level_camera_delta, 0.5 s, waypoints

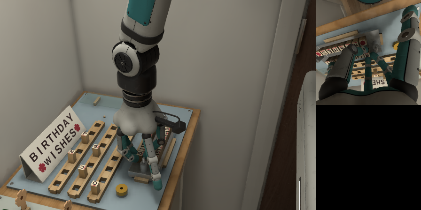R -42 555 610, 0 100 1, -100 0 -8, 11, tips 0 -14 146, 102 -33 138, 7 10 145, -9 11 147, -103 -34 137. Base. Camera 597, 0 57 82, 100 0 0

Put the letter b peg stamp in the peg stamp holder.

R500501500499500500503t500499500i500500500m500501500r499502500l501500501 B500500500
